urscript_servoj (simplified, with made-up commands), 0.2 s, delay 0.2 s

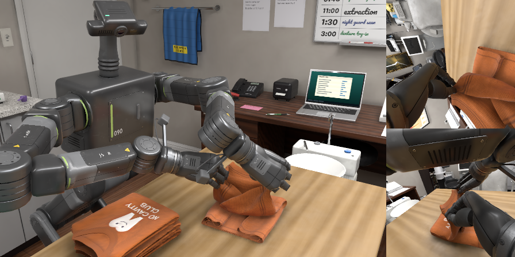R joints 94 54 -98 130 20 -34 123, 455 -20 114, 9 78 -62, 97 8 24, 0, tips 13 47 123, 21 48 125, 1 52 128, -12 47 122, -28 49 109. L joints 103 -15 -97 46 54 -100 23, 604 -11 115, -5 78 -62, -95 17 28, 0, tips 15 -38 126, 23 -53 126, 5 -53 126, -13 -47 121, -27 -49 109. Torso joints 223. Base. Camera 882 -752 543, -54 77 -34, 82 57 -2
right: servoj([1.6433, 0.9374, -1.7120, 2.2736, 0.3557, -0.5868, 2.1389])
right: rq_move(255)
right: set_thumb([0.013, 0.047, 0.123])
right: set_index([0.021, 0.048, 0.125])
right: set_middle([0.001, 0.052, 0.128])
right: set_ring([-0.012, 0.047, 0.122])
right: set_little([-0.028, 0.049, 0.109])
left: servoj([1.8013, -0.2667, -1.6991, 0.7984, 0.9416, -1.7442, 0.4015])
left: rq_move(255)
left: set_thumb([0.015, -0.038, 0.126])
left: set_index([0.023, -0.053, 0.126])
left: set_middle([0.005, -0.053, 0.126])
left: set_ring([-0.013, -0.047, 0.121])
left: set_little([-0.027, -0.049, 0.109])
set_torso([0.223])
set_base([0.000, 0.000, 0.0000])

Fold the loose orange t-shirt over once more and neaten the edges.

right: servoj([1.6348, 0.9739, -1.7169, 2.2762, 0.3496, -0.5656, 2.1220])
right: set_thumb([0.020, 0.080, 0.104])
right: set_index([0.019, 0.029, 0.116])
right: set_middle([0.005, 0.037, 0.119])
right: set_little([-0.028, 0.050, 0.109])
left: servoj([1.7924, -0.3046, -1.6935, 0.7473, 0.9329, -1.7236, 0.4076])
left: set_thumb([0.020, -0.080, 0.104])
left: set_index([0.018, -0.028, 0.114])
left: set_middle([0.005, -0.041, 0.120])
set_base([0.000, 0.000, -0.0003])
